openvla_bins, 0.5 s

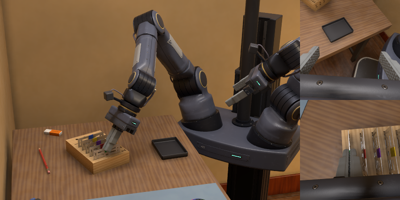R -130 146 1540, -47 88 1, -57 -32 76, 1. L 263 -18 1567, -69 50 52, 33 -41 85, 110. Camera 1644, 0 -92 -38

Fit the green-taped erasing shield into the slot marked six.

128 111 121 128 128 128 0 128 128 128 128 128 128 255
